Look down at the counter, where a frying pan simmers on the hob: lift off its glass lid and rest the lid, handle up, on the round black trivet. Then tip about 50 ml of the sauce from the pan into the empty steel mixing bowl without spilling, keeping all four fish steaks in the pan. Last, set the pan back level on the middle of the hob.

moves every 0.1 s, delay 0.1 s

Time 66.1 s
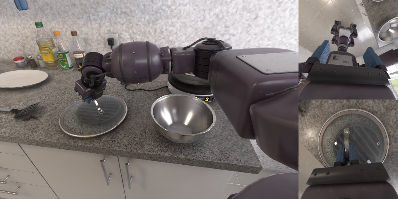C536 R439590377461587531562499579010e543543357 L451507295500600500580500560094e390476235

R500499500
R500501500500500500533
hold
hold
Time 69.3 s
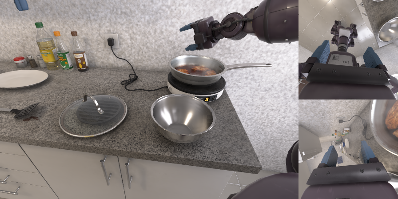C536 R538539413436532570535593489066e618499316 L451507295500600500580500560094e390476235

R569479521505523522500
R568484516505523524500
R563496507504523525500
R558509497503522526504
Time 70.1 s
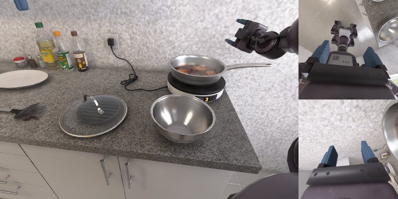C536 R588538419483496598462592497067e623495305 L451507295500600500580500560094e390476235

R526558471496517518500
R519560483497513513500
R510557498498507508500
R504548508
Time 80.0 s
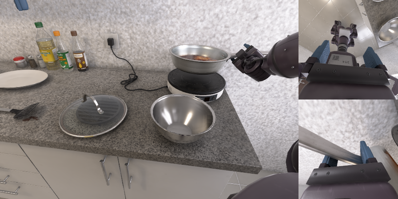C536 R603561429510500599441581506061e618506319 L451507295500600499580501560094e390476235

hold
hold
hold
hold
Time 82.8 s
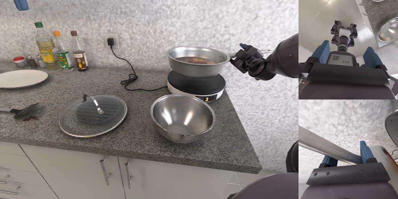C536 R597561427490501599441581494061e619504317 L451507295500600499580501560094e390476235

R487495496500489508500
R486495497500489508500
R486496497499489508500
R485495496499489508500
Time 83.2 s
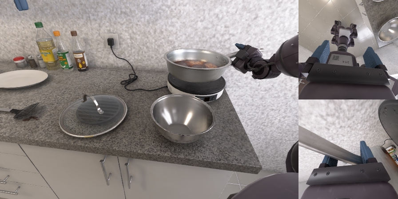C536 R592560426471500596444581482061e619504317 L451507295500600499580501560094e390476235

R486495496499489509500
R485495496498489509500
R486495496498489508500
R486495496498489507500
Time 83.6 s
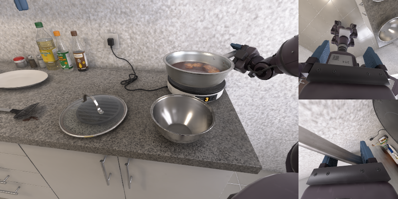C536 R586560424453500588447580472061e619505318 L451507295500600499580501560094e390476235

R486496496497489507500
R485496496496489507500
R485495496496489508500
R486495496496488508500
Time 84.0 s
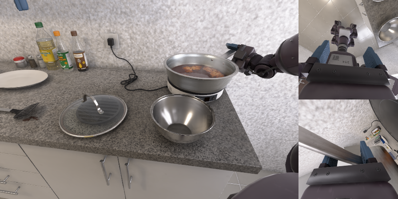C536 R580559423437500578454581463061e618506319 L451507295500600499580501560094e390476235

R486495495496488507500
R486495495496489505500
R486492494496491505500
R488487493498493503500
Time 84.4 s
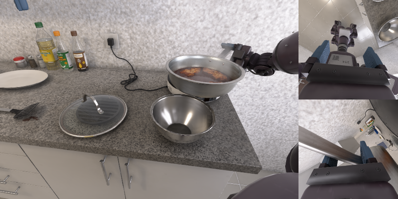C536 R574559421423499564462581456061e617508322 L451507295500600499580501560094e390476235

R490482492499495502500
R492480492500498500500
R493480492500500501500
R493481492500500501500e506493488
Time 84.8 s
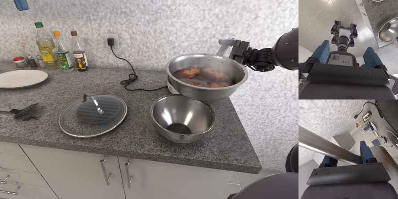C536 R570554418418498558469586459061e617506320 L451507295500600499580501560094e390476235

R494481491499499500500
R494481490499498500500
R494481490500500500500
R492482490500500501500
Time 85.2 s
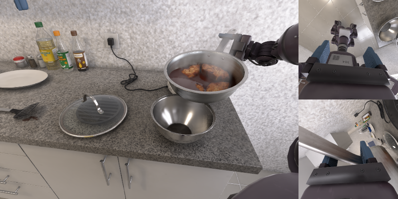C536 R568547415418499557476591467061e620503315 L451507295500600499580501560094e390476235

R492482490498500502500
R493483489497499502500
R493483489497499502500
R493483490497499502500
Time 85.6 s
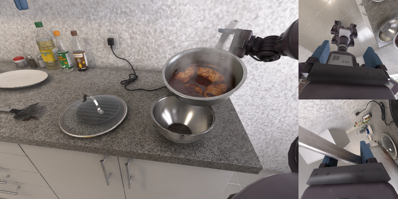C536 R566542412418499558482596477061e621500311 L451507295500600499580501560094e390476235

R493485491497500503500
R494486492497500503500
R494487492496500503500
R495486492496499502500
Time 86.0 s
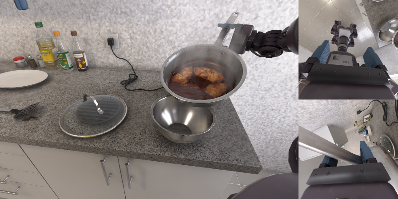C536 R563537408418499558487598484061e622498308 L451507295500600499580501560094e390476235

R495486492497500502500
R495488493496500503500
R496491494495500504500
hold
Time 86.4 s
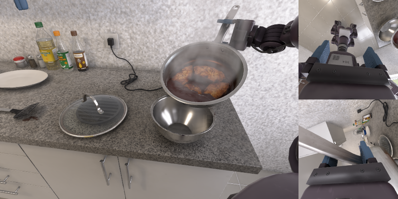C536 R561534406418500558492599489061e623496305 L451507295500600499580501560094e390476235

hold
hold
hold
hold
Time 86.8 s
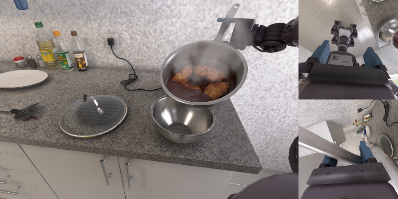C536 R561533405418500557492599489061e623496304 L451507295500600499580501560094e390476235

hold
hold
hold
R499495498
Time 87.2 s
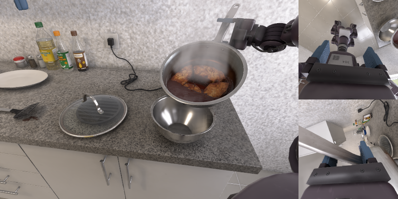C536 R561533405418500557492599489061e623496305 L451507295500600499580501560094e390476235

R498494497494500505500
R498493496494500504500
R498493496495500504500
R498493496
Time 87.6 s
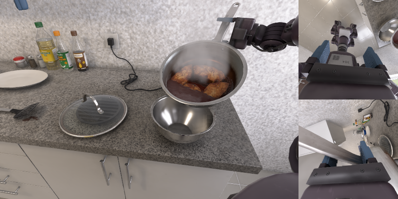C536 R560532405418500557493599490061e623496304 L451507295500600499580501560094e390476235

R498494497494500504500
hold
hold
hold
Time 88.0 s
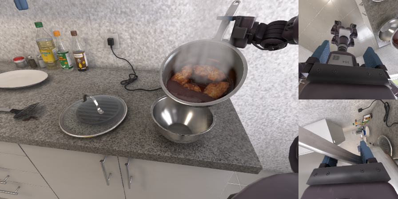C536 R560531404418500557495600492061e624495303 L451507295500600499580501560094e390476235

hold
hold
hold
R499495497
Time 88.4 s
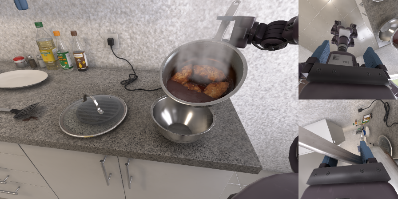C536 R560531404418500557494600492061e624495303 L451507295500600499580501560094e390476235

R499495497494500505500
R498493496495500504500
R498493496495500504500
R498493496
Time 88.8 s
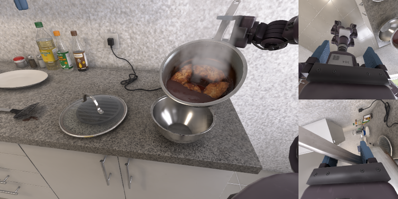C536 R560530404418500558495600493061e624495303 L451507295500600499580501560094e390476235

R498494497494500504500
hold
hold
hold
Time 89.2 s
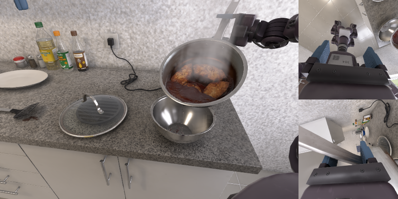C536 R559529403418500558497600495061e624495302 L451507295500600499580501560094e390476235

hold
hold
R499496497
R498495497
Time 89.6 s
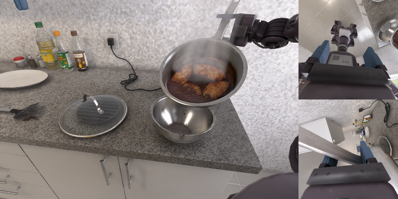C536 R559529403418500558496600494061e624495302 L451507295500600499580501560094e390476235

R498494496495500504500
R497493496496500504500
R498493496
R498494497494499504500
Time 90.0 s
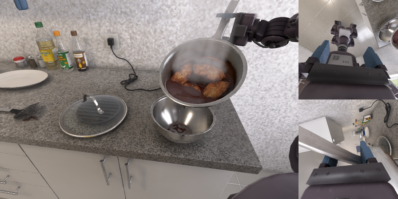C536 R558528402418500558497600496061e624495301 L451507295500600499580501560094e390476235

R499495497
hold
hold
hold
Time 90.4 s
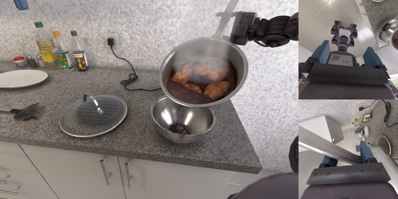C536 R558528402418500557498600497061e624494301 L451507295500600499580501560094e390476235

hold
hold
hold
R499496498494500504500
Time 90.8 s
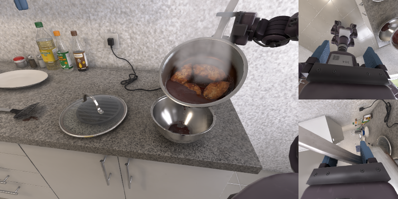C536 R558528402418500557498600497061e624494301 L451507295500600499580501560094e390476235

hold
R499494497495501504500
R498495496495500504500
R498495496
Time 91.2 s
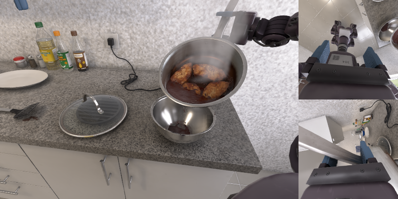C536 R558527402418500558498600498061e624494300 L451507295500600499580501560094e390476235

R498495497495500504500
hold
hold
R500497498
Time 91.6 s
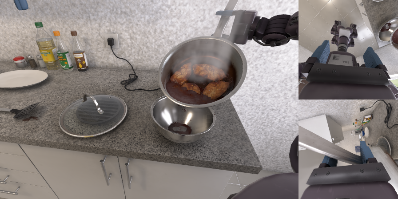C536 R557527401418500558499600499061e625494300 L451507295500600499580501560094e390476235

hold
hold
hold
hold
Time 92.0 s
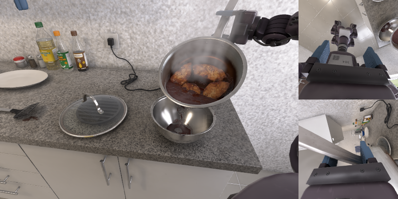C536 R557527401418500558499600499061e625494300 L451507295500600499580501560094e390476235

R499496498
R498495497494500504500
R498494497
R498494496495500504500
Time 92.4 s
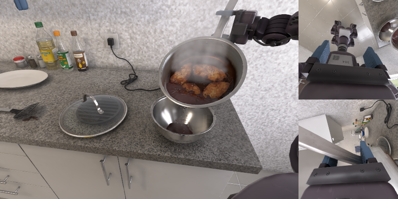C536 R557526401418500558500600500061e625494299 L451507295500600499580501560094e390476235

R498494497495500504500
R498495497
hold
R500496498495500504500
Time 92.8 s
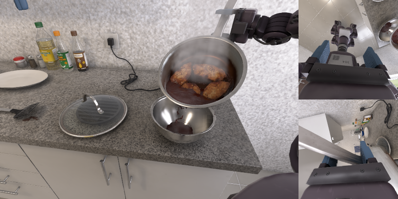C536 R556525400418501557501600500061e625493299 L451507295500600499580501560094e390476235

hold
hold
hold
hold
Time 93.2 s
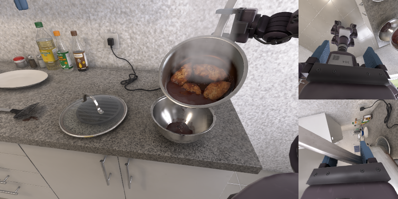C536 R557525400418501557501600501061e625493299 L451507295500600499580501560094e390476235

R499497498
hold
R498496497
R498494497495500504500
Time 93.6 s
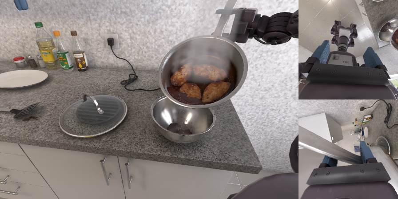C536 R556525400418501557501600501061e625493299 L451507295500600499580501560094e390476235

R498492496496500503500
R498492495
R498493495495500504500
R498494497495500504500
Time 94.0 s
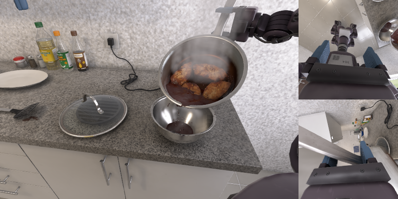C536 R556524399418501558503600503061e625493298 L451507295500600499580501560094e390476235

R499495498
hold
hold
hold
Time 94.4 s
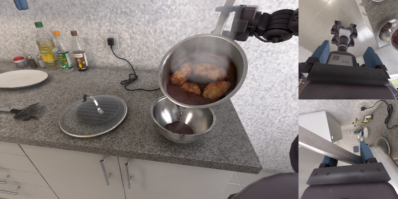C536 R555523399418500558503600504061e625493297 L451507295500600499580501560094e390476235

hold
hold
R499496498
R498495497495500504500
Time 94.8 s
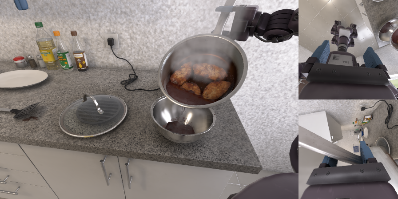C536 R555523399418500558503600504061e625493297 L451507295500600499580501560094e390476235

R497494496495500503500
R497493495496500503500
R497493495
R498494495
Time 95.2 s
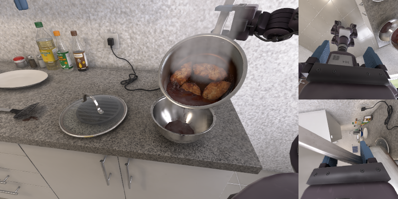C536 R555523398418501558505600506061e625493297 L451507295500600499580501560094e390476235

R498495497
R499497498494500505500
R499497498494500504500
hold
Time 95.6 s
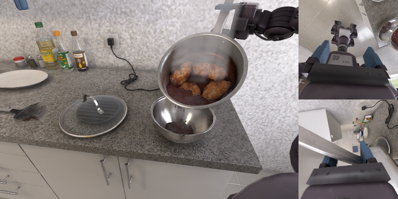C536 R554522397418500557505600506061e625492296 L451507295500600499580501560094e390476235

hold
hold
hold
R499497498
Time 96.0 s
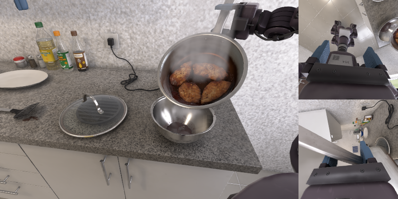C536 R554522397418500558505600506060e625492296 L451507295500600499580501560094e390476235

R498496497496500503500
R497495496
R497494495497500502500
R498494496
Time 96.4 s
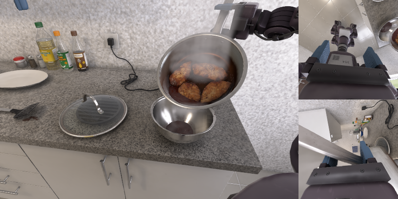C536 R554522397418501558505600507060e625492296 L451507295500600499580501560094e390476235

R498494496
hold
hold
R500497498495500504500
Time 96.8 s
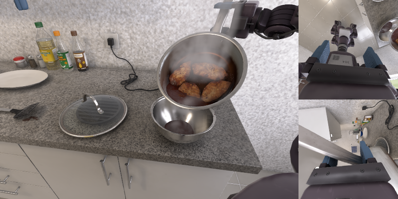C536 R553521396418501558507599509060e626492295 L451507295500600499580501560094e390476235

hold
hold
hold
hold
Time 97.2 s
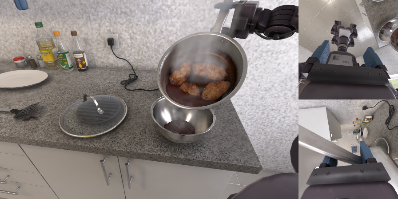C536 R553521396418500558507599509060e626492295 L451507295500600499580501560094e390476235

hold
R501498500494500504500
R502501502492500505500
R504505505491500507500
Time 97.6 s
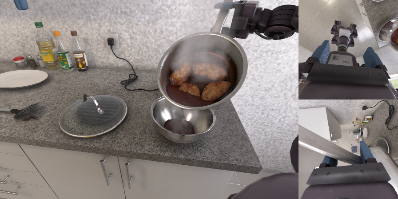C536 R553521396418501558507599509060e626492295 L451507295500600499580501560094e390476235

R506507507488500509500
R509510510488500510500
R509511511487500510500
R510513511486500510500
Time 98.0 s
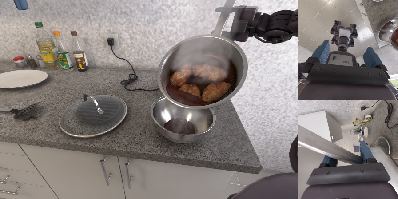C536 R556525399418500557502600502061e625493298 L451507295500600499580501560094e390476235

R509512511486500510500
R509512510485501511500
R509513510485501511500
R509514510485500511500
